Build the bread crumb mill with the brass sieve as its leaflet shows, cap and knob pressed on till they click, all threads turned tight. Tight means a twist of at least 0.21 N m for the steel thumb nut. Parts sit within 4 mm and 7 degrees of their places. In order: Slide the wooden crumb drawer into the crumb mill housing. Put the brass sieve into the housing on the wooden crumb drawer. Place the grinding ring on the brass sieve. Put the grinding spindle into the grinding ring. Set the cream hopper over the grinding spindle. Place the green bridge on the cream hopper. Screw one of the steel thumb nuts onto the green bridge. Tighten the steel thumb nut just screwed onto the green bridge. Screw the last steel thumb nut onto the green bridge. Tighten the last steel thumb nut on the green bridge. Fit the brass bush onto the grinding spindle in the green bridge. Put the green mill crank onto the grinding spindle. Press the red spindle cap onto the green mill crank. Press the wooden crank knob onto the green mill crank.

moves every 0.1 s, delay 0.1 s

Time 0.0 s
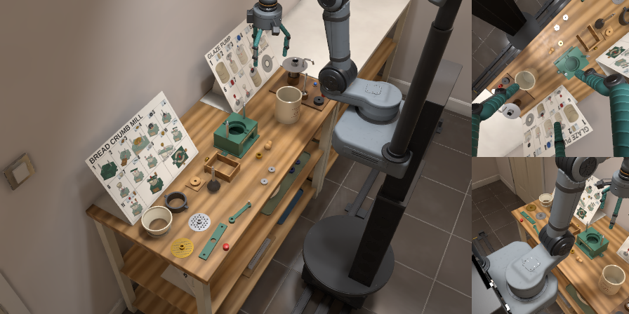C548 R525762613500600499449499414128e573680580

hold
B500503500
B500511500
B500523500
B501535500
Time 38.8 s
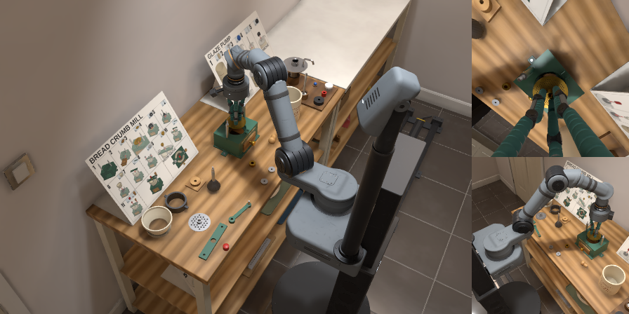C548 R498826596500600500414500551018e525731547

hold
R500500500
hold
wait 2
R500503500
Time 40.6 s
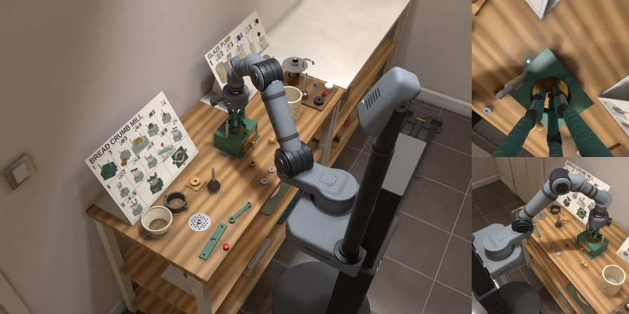C548 R497837595500600499414500551018e523735550

hold
hold
hold
hold
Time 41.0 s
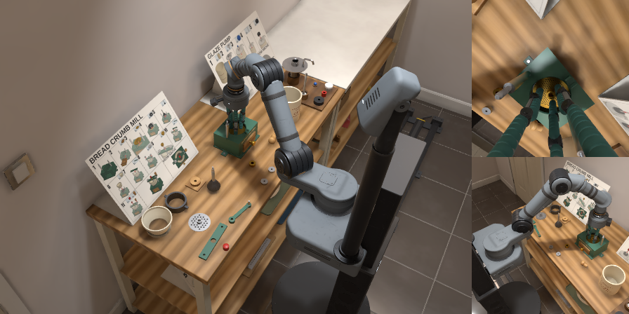C548 R498838595500600499414500551032e523735551

hold
R500500500
R500496500
R500489500
R500478500
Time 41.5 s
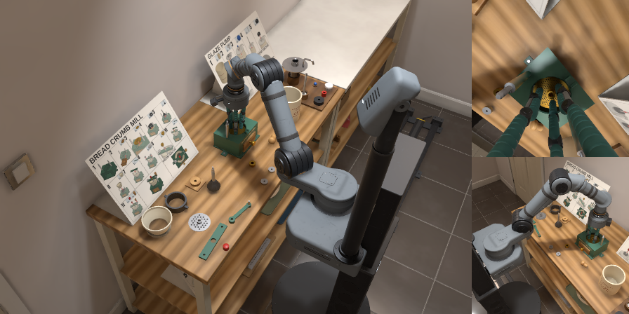C548 R497835595500600499414500551032e523734550

R499468499
R498459496500499500500
R496453493500498500500
R492452487500495499500
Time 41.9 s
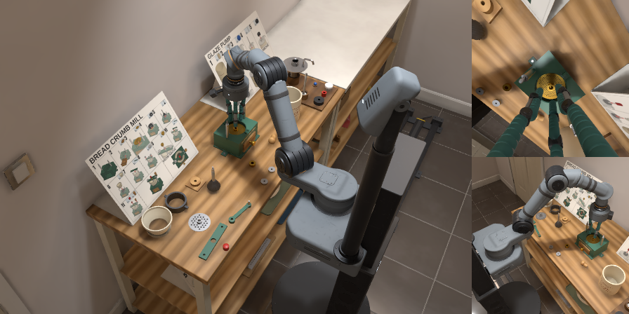C548 R497821594499600500413499550032e527728544

R487456480499493499500
R481466472499491500500
R477479466499488500540
R474494460499485499540
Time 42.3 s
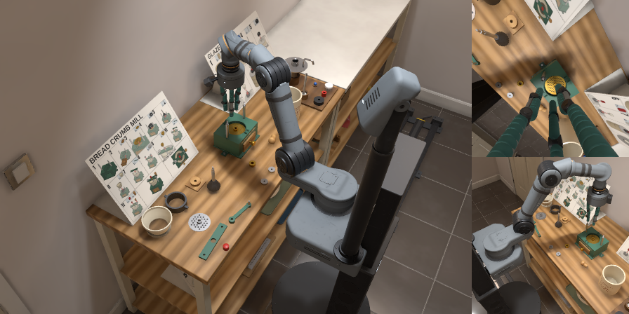C548 R490803585499600500408499539032e526725536

R472507458500485499540
R472515458500485500540
R472519459499485500540
R473521460500486500540e483502478
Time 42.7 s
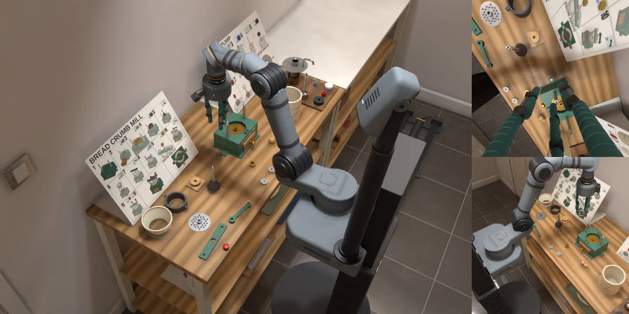C548 R478807566500600500401500517056e521724525

R473522460500486500536
R473521459500485500500
R474521460500485501500
R474521461500486501500
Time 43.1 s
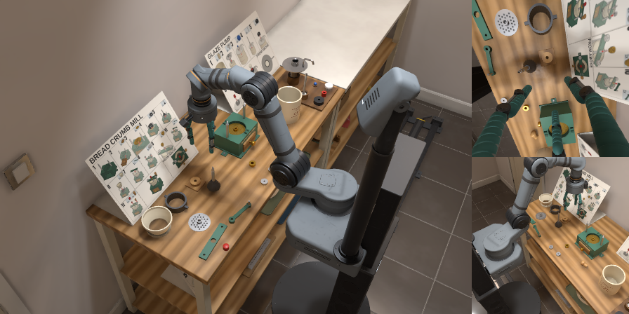C548 R465818546500600500400500491096e513725516

R473521460500486500500
R473521460500486500500
R474522461500486501500
R475522464500487501500
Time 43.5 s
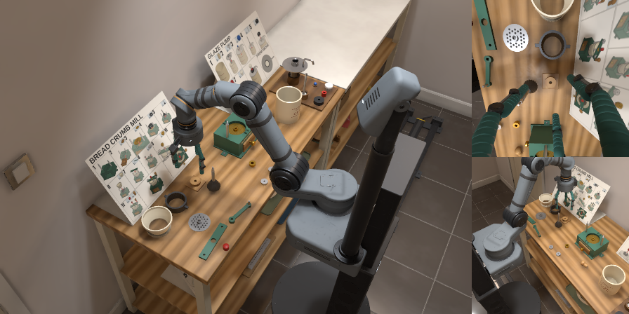C548 R455826530501600500404501473096e504729508

R477522467499488501500
R481520472499490501500
R485518477500491501500
R488516483500494501500
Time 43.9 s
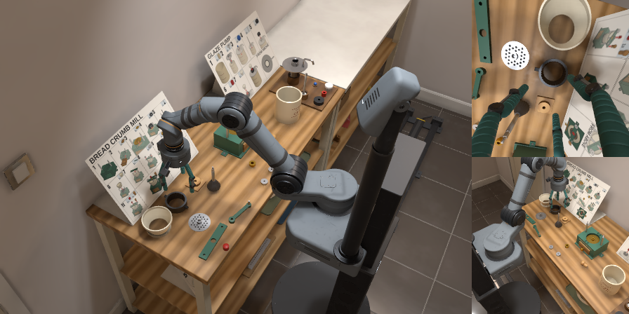C548 R446836516501600500410501457096e495734503

R492515488500496501500
R496511493
R498507497500499500500
hold
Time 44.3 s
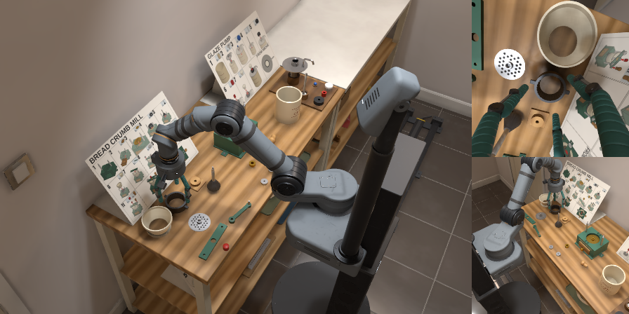C548 R443842512500600501412501452096e492736501

hold
R500500501
hold
R500501500
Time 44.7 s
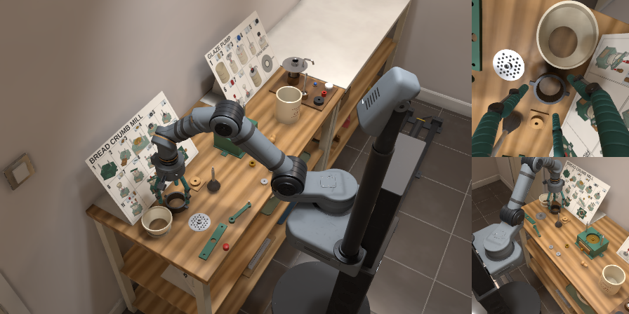C548 R443842512500600501413501452096e492737501

R500504500
R501508500
R501511500
R500512500
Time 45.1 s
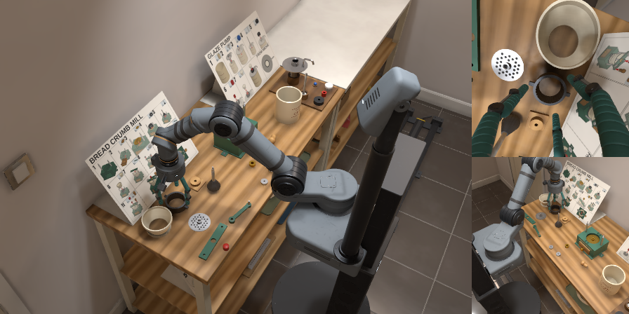C548 R443845512501600500412501452096e491738501

R500510500
R500506500
R500502500
hold
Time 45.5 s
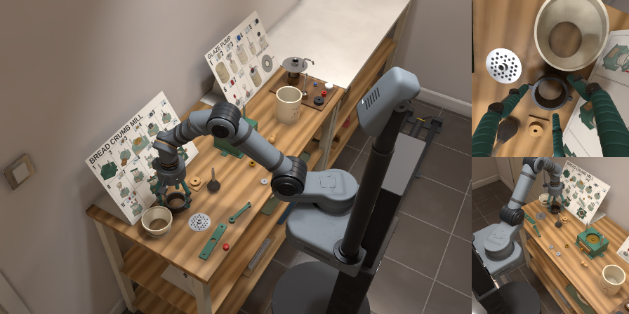C548 R443848512501600500412501452096e490739501

hold
R500500500500501500472
hold
hold
hold
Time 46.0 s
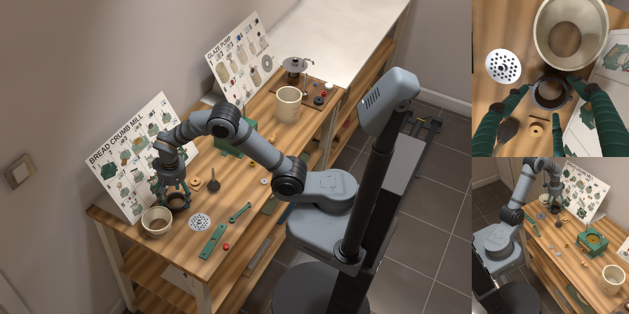C548 R443848512501600500412501452088e490739501

hold
hold
hold
hold
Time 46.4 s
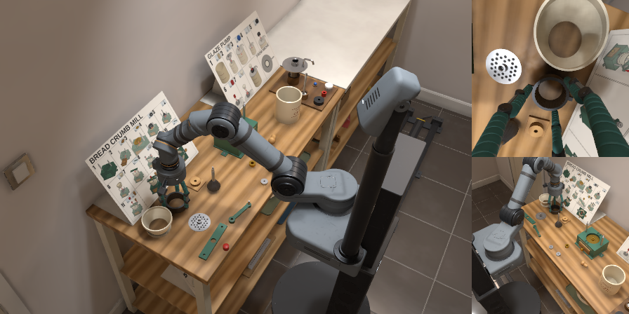C548 R443848512501600500412501452079e490739501

hold
hold
R500496500
R501489501
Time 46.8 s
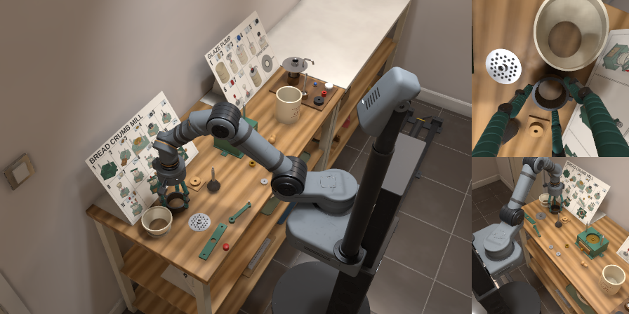C548 R443848512501600500412501452079e490739501

R504478506
R508470512
R514465521
R520465529
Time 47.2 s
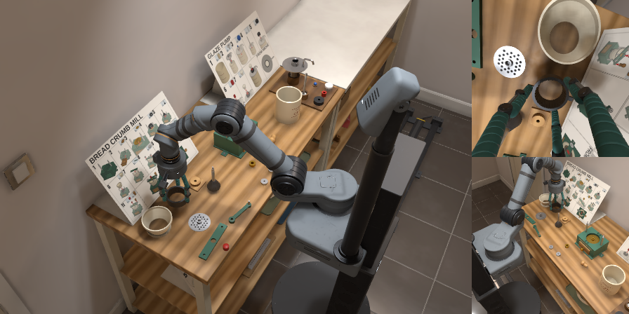C548 R445838515500600500412500452079e497733504

R524467535
R525469537
R525472537
R526474539
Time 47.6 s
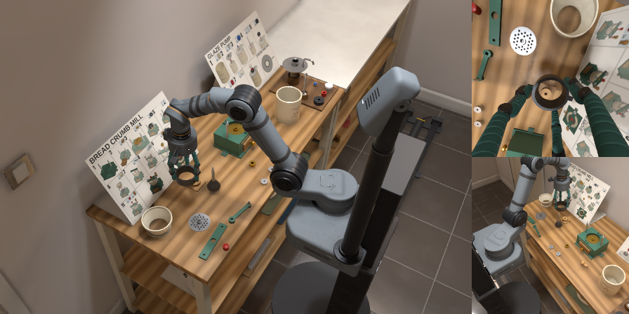C548 R455824531500600500412500452079e508726511

R527475539
R526475540
R526475539
R526475539
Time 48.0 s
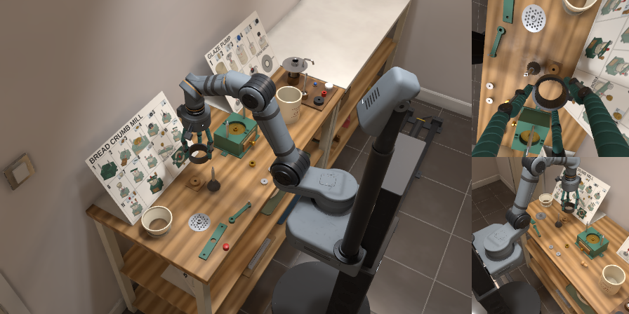C548 R467813548500600500412500452078e517723519

R526475539
R526475540
R526476539
R526477539
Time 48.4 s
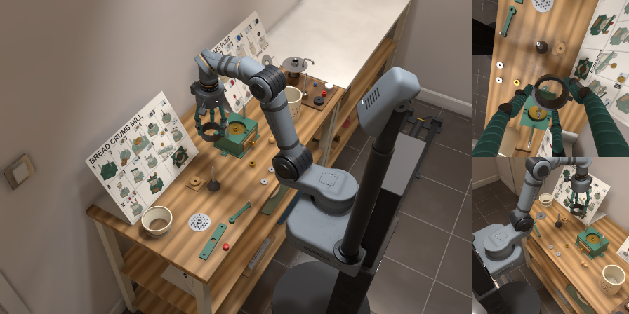C548 R478802566500600500412500452078e524723528

R527482540
R527489541500501499500
R526501539
R523514535
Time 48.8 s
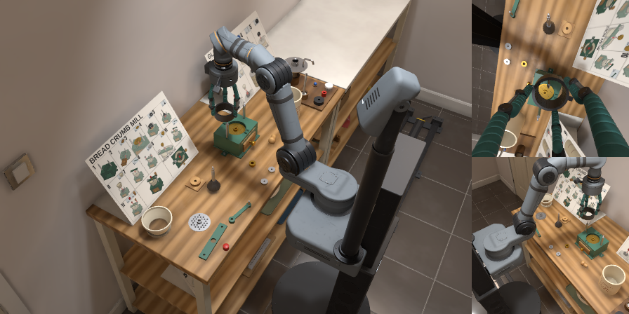C548 R490796584500600499412500453078e528725540

R517526526
R512534518
R507535510
R504532505
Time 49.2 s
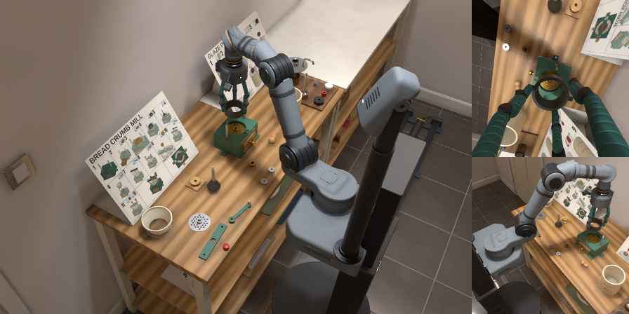C548 R497809594501600499412500453078e529727546

R502526502
R500519500
R500512499
R500507499
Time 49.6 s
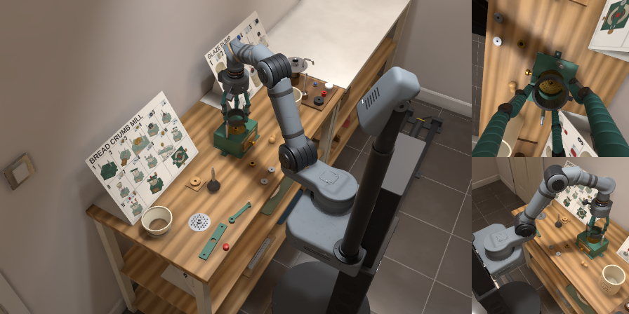C548 R497820596501600500412500453078e528729548

hold
hold
hold
R500499500
hold
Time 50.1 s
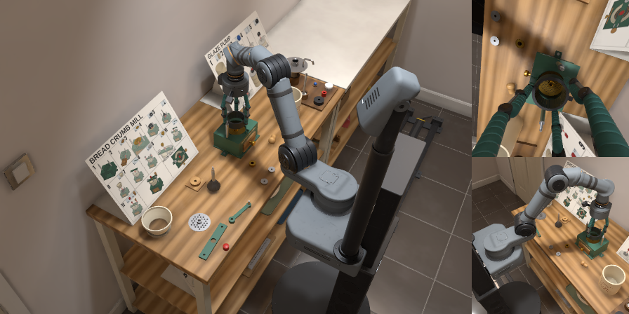C548 R497822595501600500412500453078e528729548

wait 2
R500503499500500501500
R500509499
R501513499500500501500
R500514500
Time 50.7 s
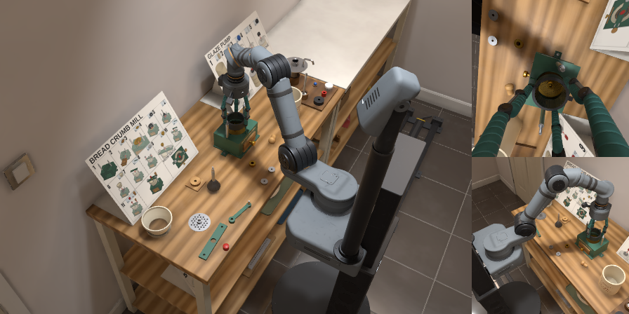C548 R497825595499600500412500453078e528729549

R500513500
R500511499
R500508499
R500506500
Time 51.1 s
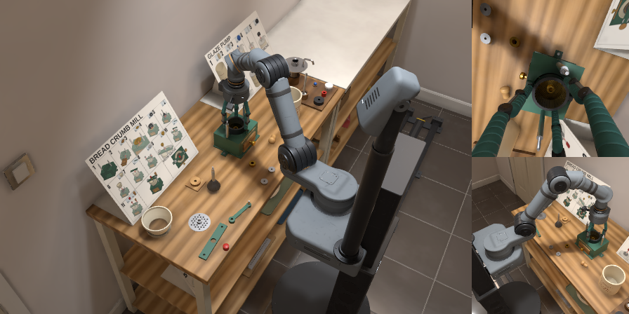C548 R497831595499600500412499453078e527731550

hold
hold
R500501500500500500511
hold
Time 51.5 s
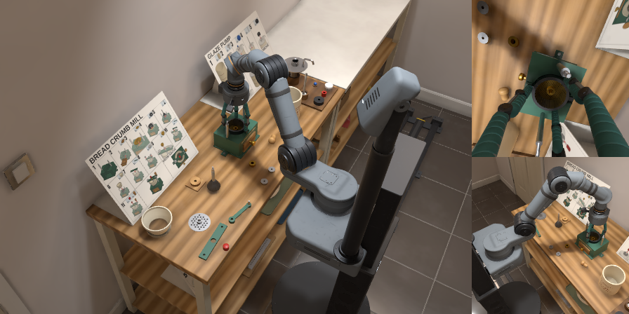C548 R497832595499600500412500453078e526731550

hold
hold
hold
R501495500
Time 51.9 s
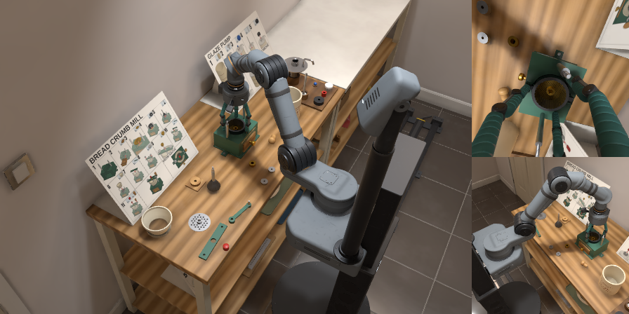C548 R497832595500600500412500453090e526731550

R500488499
R499476498
R498466494
R496460485
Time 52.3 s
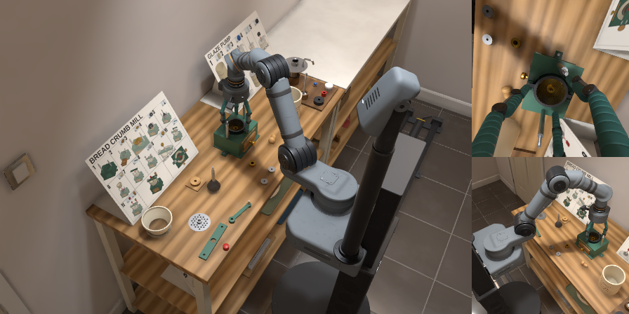C548 R497824595499600500412500453090e528728547

R492458474
R487466462500499500500
R484478454500498499460
R483490449499498499460
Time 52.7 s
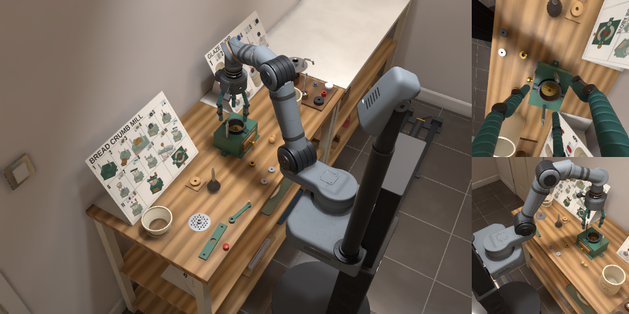C548 R493808582499600501412499452090e530722533

R483497447499499499460e495493464
R483502447499499499500e494495465
R482506448
R483508450499498500500
